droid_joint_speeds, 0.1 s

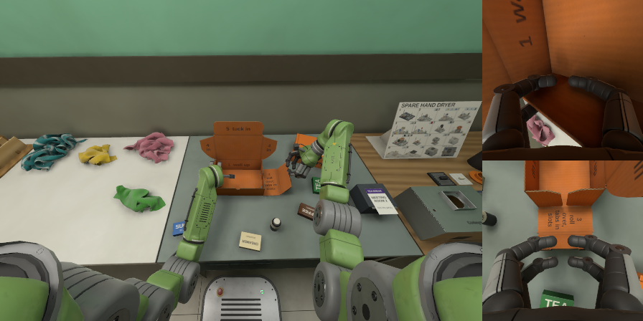R joints 17 11 58 41 142 158 107, 556 -222 105, -2 49 -87, 100 0 -2, 14, tips 18 -15 131, 18 15 130, -18 15 130, -18 -15 130. L joints -14 1 12 103 137 96 160, 591 129 28, 62 9 -78, -79 9 -61, 15, tips 18 15 131, 18 -16 131, -18 -15 131, -18 15 131. Torso joints 681. Base. Head 0 50. Camera 108 -1 704, 65 0 -76, 0 -100 0

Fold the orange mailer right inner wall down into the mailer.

[0.21, 0.15, -0.34, 0.01, 0.06, -0.28, -0.08, 0.89, 0.000, 0.000, 0.000, 0.000, 0.000, 0.000, 0.000, 0.000, 0.000, 0.000, 0.000, 0.000, 0.00, 0.00, 0.00, 0.00, 0.00, 0.00, 0.00, 0.89, 0.000, 0.000, 0.000, 0.000, 0.000, 0.000, 0.000, 0.000, 0.000, 0.000, 0.000, 0.000, 0.000, 0.000, 0.000, 0.00, 0.00, 0.00]
